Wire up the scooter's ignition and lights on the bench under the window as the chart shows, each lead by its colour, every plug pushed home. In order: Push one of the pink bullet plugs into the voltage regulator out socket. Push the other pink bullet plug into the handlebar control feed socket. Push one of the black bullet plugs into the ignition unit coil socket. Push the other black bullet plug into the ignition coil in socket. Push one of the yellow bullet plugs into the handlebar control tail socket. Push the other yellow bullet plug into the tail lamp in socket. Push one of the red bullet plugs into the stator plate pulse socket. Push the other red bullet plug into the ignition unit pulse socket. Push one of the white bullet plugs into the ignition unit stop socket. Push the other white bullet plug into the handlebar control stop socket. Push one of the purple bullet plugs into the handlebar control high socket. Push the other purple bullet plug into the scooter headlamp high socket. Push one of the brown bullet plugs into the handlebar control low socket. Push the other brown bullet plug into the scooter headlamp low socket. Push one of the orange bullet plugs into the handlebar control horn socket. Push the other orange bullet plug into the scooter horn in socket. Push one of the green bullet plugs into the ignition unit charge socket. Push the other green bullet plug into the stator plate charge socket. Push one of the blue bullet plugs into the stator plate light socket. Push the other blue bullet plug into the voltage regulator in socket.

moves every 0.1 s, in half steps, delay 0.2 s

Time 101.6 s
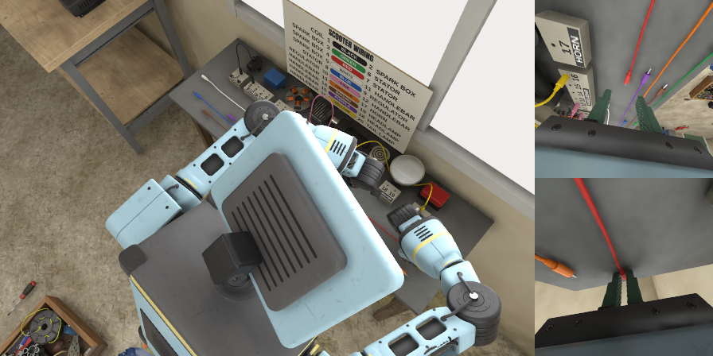C565 R594794307545577454571500571010e585712269 L528782375467588534429500430044e479705384

R503502501503500503500 L501504502503500503500
R503500501507500506500 L501512502507500506500
R501492502514500514500 L500528500514500514500e534518465
R500484500521500520500 L500538500521500520500
R500484500517500517500 L501530497517500517500
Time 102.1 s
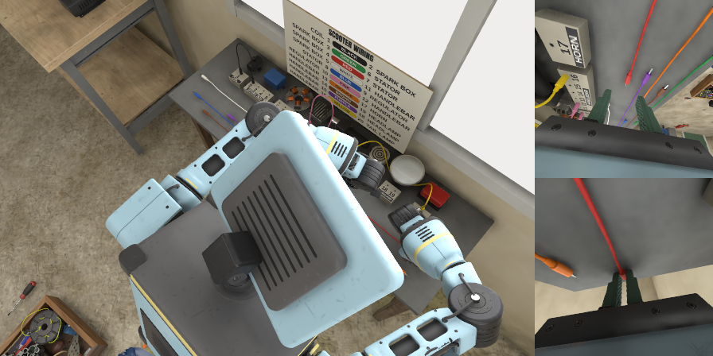C565 R594794308543579457571500571010e586711265 L527784376464586537429500430044e482707380

R500492500510500509500 L499518498511500511500
R499496503504500505500
R498498501501500502500
hold
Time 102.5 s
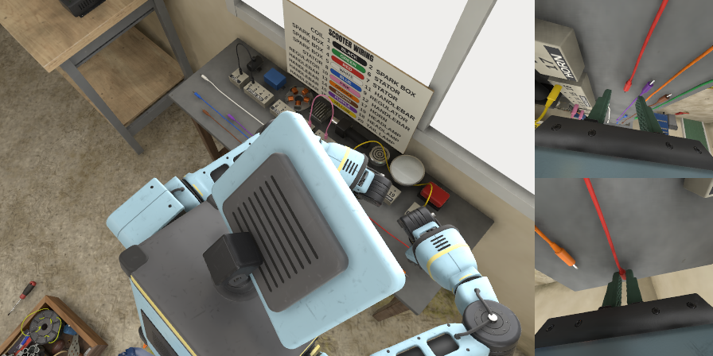C565 R594791308535588466571499571010e589709259 L527790375455577546429500430044e488711374

L502500499
hold
hold
L493508503500500500474
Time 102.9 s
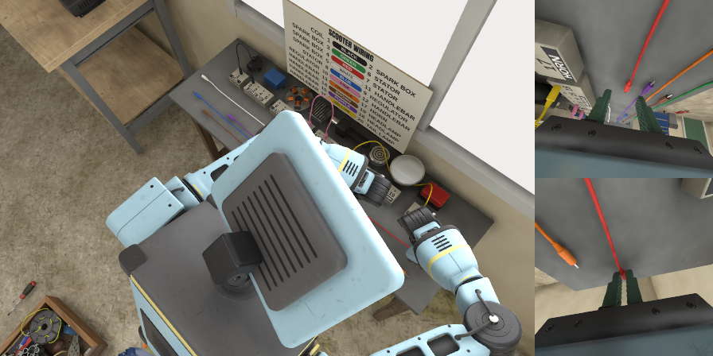C565 R594791308534588466571500571010e589708259 L527790375455577546429500430044e488711374

L487514505
L489516504
L496516501
L500516500
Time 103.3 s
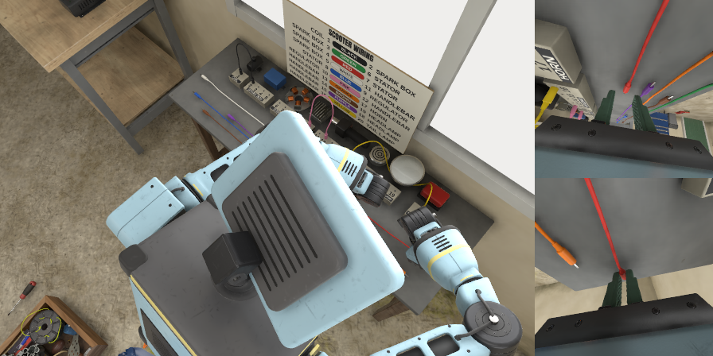C565 R594791308534588466571500571010e589708259 L526791376455577546429500430024e487712375

L500516500
L500516500
L500512500
L500506500
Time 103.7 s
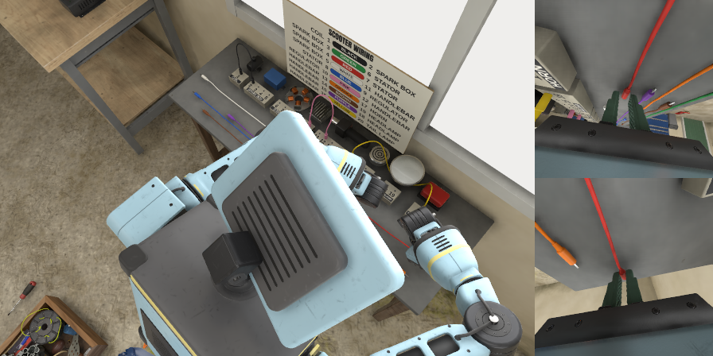C565 R594791308534588466571500571010e589708259 L526795376455577546429500430018e487715374

L500506500500502500482
hold
hold
hold
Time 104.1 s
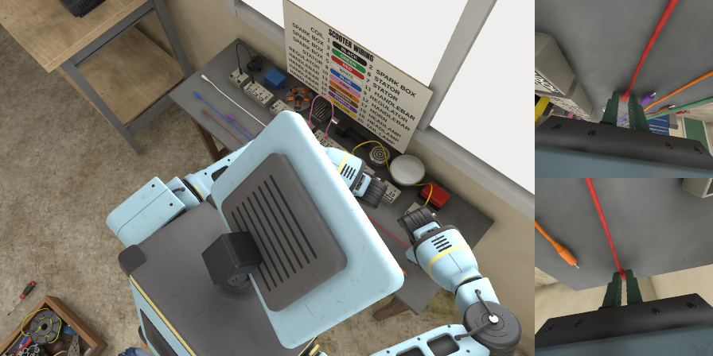C565 R594791308534588466571500571010e589708259 L526795376455576546428500430010e487715374

hold
R501498502502502499500 L503504501499498496500
R497492503504504500500 L504496499499496492500
R490478508516510502500 L508476493497488482500
R481464512525520503500 L509452486497482471500e476452533
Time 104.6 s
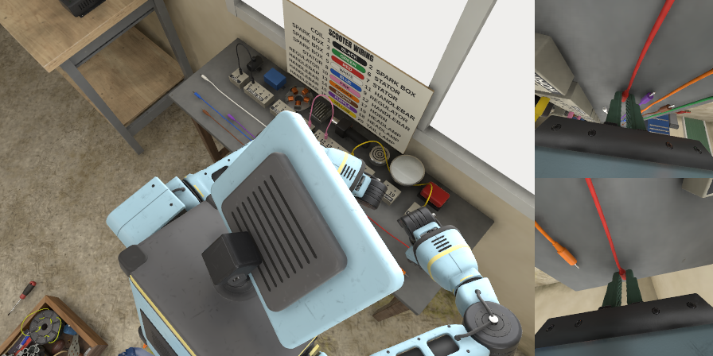C565 R594791308534588467571499570010e589708258 L526795376455577546429500430010e486715375

R468454523536528503500 L509438484497474460500e462440545
R455454539543534505500 L506440489496468452500
R440462560548538507500e503490486 L499454503494464445500
R430468579552540506500e500496504 L491464516492464441500
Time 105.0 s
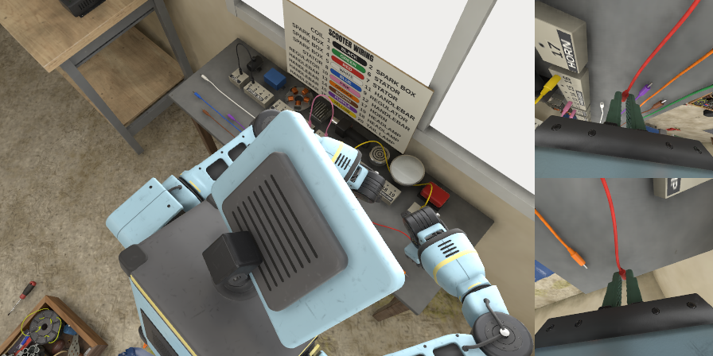C565 R589783312528594481582487556010e591705251 L528785373470587538442515420010e479704384

R423470590553540505500e496504519 L485470523492462441500
R421472591554542507500e494512524 L486472525494462440500
R423468590556542506500e491514531 L488470524496460439500
R425470589556542506500e486520542 L486470525493460438500
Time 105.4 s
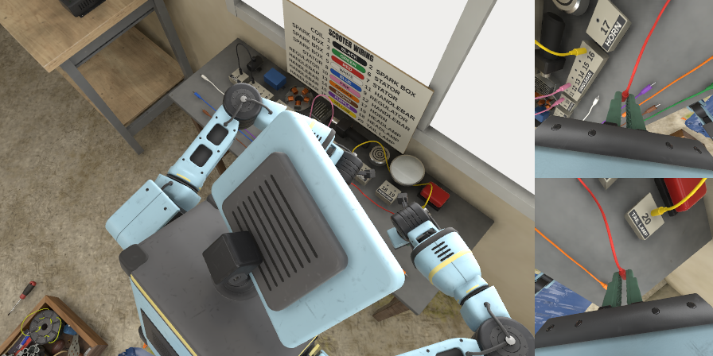C565 R574776328523597511594475522010e590705254 L526777376501596529477528407010e459699398

R425470589553542505500e482526552 L485470527493462438500
R425466589553542505500e474530561 L486468529496462439500
R424466587556542506500e467534571 L484468530496462439500
R427468584554540507500e459538576 L484468530494462440500
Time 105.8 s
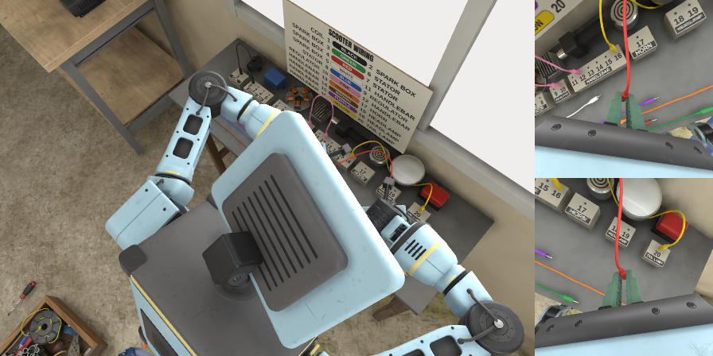C565 R558769348528587540596478482010e586710265 L523770382536589530518525405010e438700405

R436470574547536505500e454538574 L485470527494466446500
R449472563540532504500e454530563 L487472522497472454500
R468484538527520503500 L492484514497482471500
R485492517513510501500 L498492507499490486500
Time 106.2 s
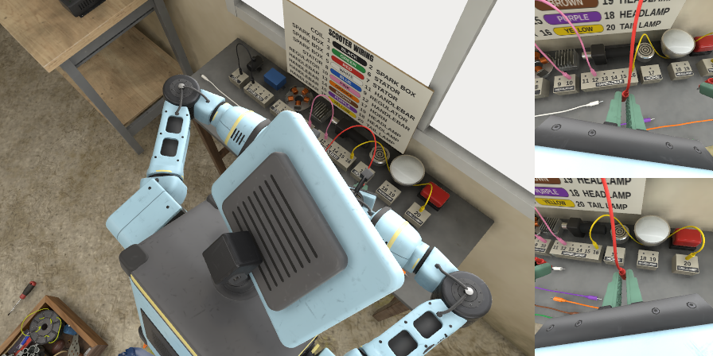C565 R545763363537572559588492453010e579716277 L520764387558573537546509412010e424706407

R496498506 L501498502
hold
hold
hold
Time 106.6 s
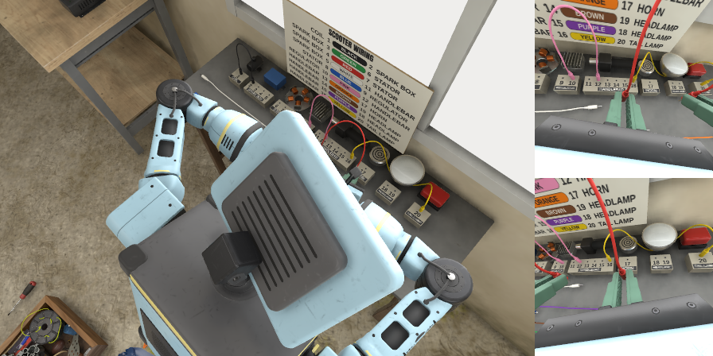C565 R540760369543564564583500444010e575719283 L519761389564564542555500416010e420709407

hold
hold
hold
hold
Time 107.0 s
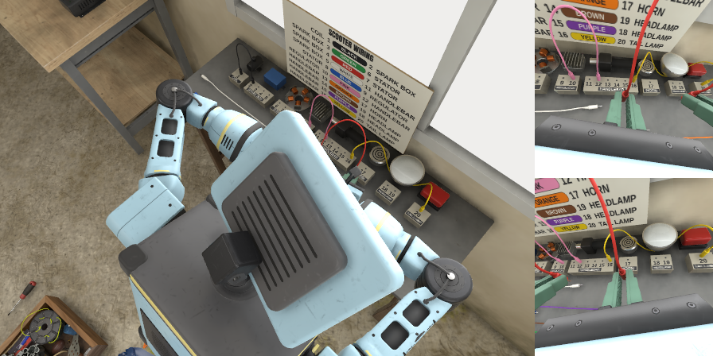C565 R540760369543564563583500444010e575719283 L519761389564564542555500416010e420709407

B500502500
B500505500
B500509500
R498500501 B500512500
B500516500
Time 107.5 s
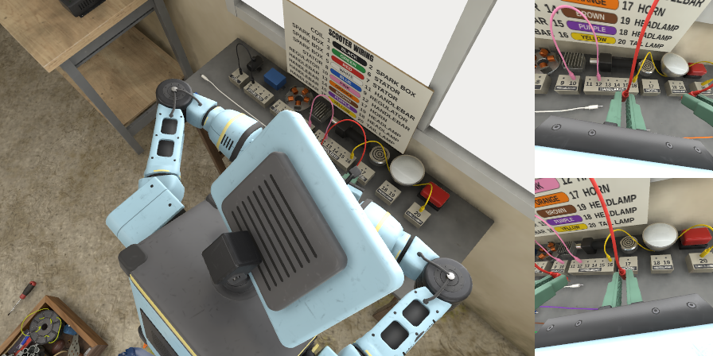C565 R539760369543564564583500444010e573719285 L518761390564564542555500416010e418709408

B500519500
B500522500
B500525500
B500528500
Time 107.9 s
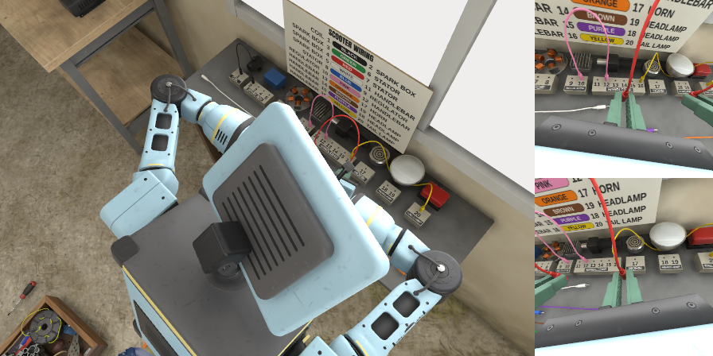C565 R534760375543565563583500444010e568719290 L513761395564564542555500416010e413709414

B500530501
B500532501
B500534500
B500536500
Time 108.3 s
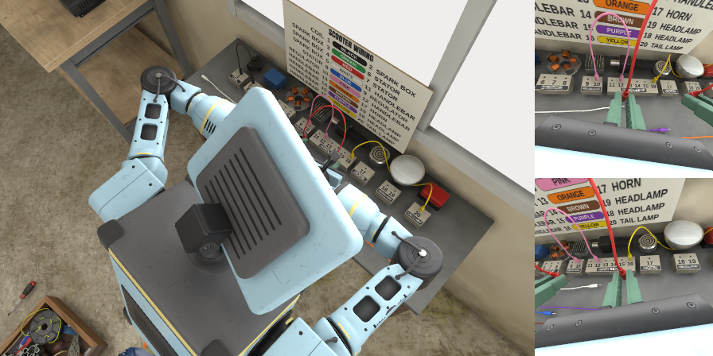C565 R525760384542565564583500444010e559719300 L504761404564564542555500416010e404709423

B500538500
B500538500
B500538500
B500539501
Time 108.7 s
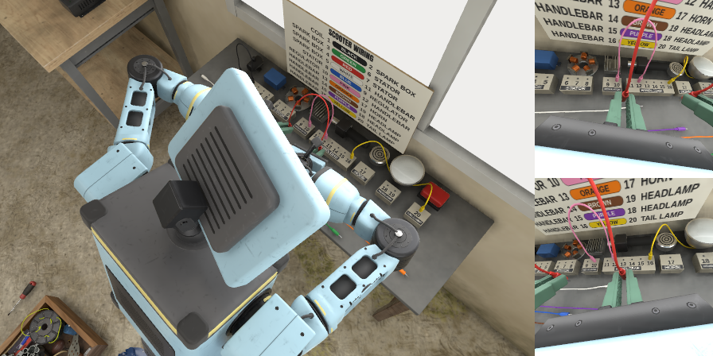C565 R514760395542565564583500444010e548719311 L493761416564564542555500416010e393709434

B500540501
B500539500
B500538500
B500537500
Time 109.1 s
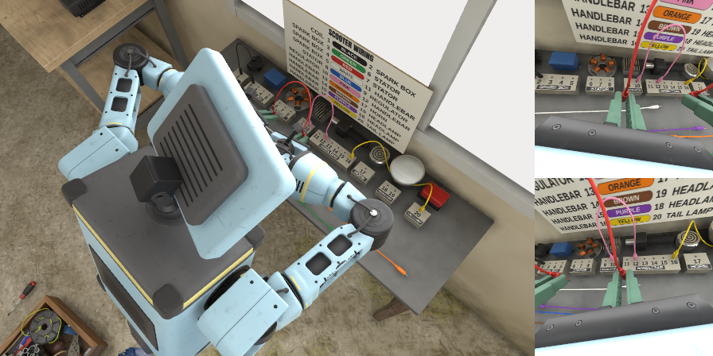C565 R502760407542565564583500444010e536719323 L481761428564564542555500417010e380709447

B500536500
B500534500
B500532501
B500530501
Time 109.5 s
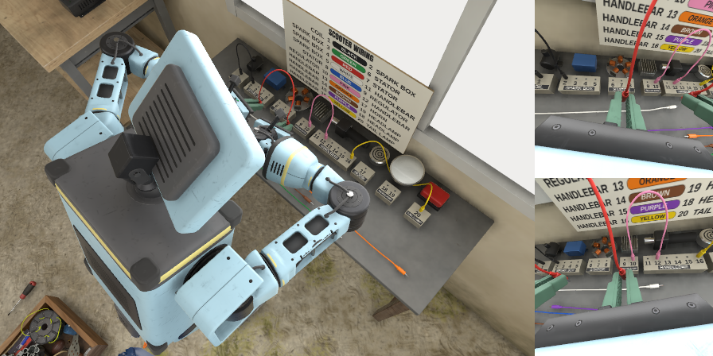C565 R491760418542565564583500444010e525719334 L470761439564564542555500417010e370709458

B500528500
B500525500
B500521500
B500518500
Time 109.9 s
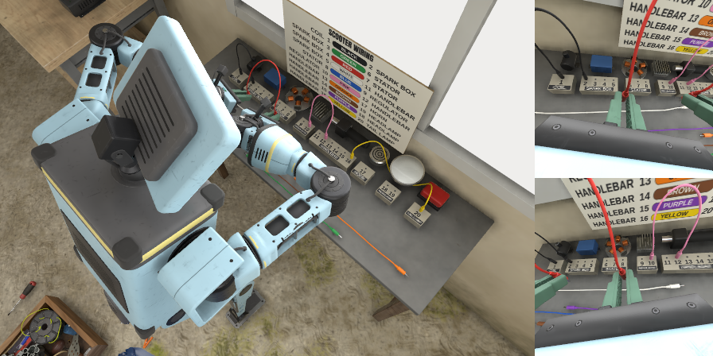C565 R482760428542565564583500444010e516719343 L461761448564564542555500417010e361709466

B500515500
B500512500
B500509500
B500505500
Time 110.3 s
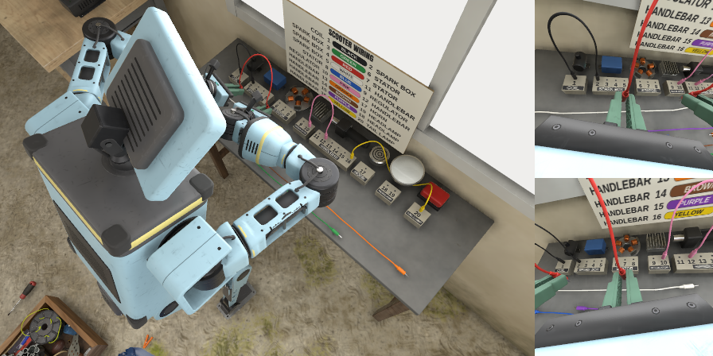C565 R477760433542565564583500445010e512719348 L456761454564564542555500417010e356709471

hold
hold
hold
hold
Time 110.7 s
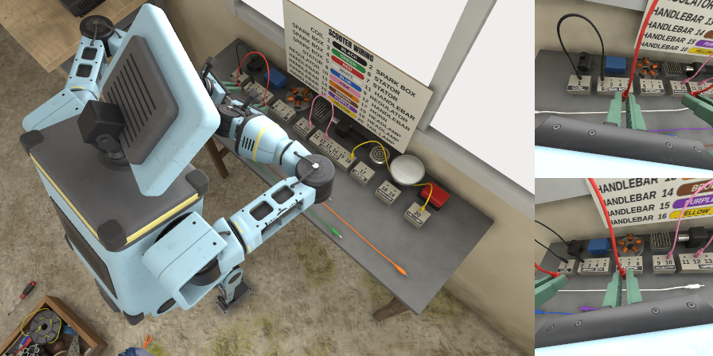C565 R475760434542565564583500445010e511719349 L454761455564564542555500417010e355709472

hold
R503504503 L503504503
R507510508 L509508507
R522524524 L525524520
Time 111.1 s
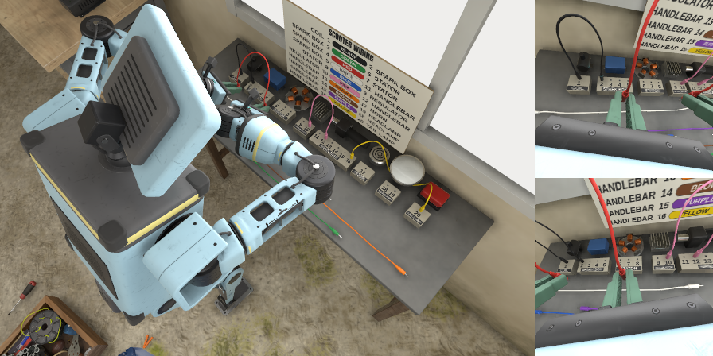C565 R476760434542565564583500445010e511719349 L454761455564564542555500417010e355709472

R532538539 L539538534
R544552552 L552552544
R550558556e487520510 L558556550e542520497
R548554552e485518512 L554554545e541518495
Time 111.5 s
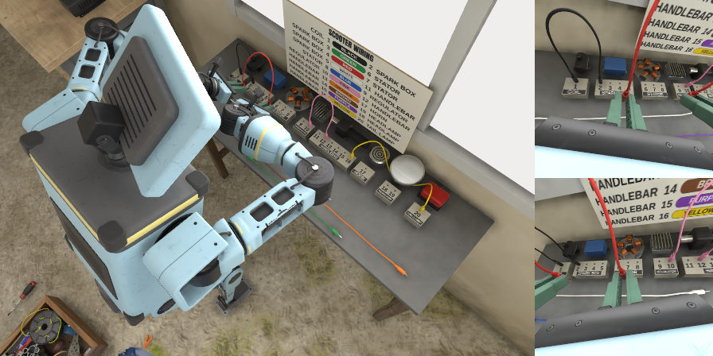C565 R481767440542565563583500444010e509723350 L461767460564564542555500417010e361713471

R538546543e484518513 L546544540e535518495
R523530527 L529530525500502500500
R512514515 L513512512
L503504503
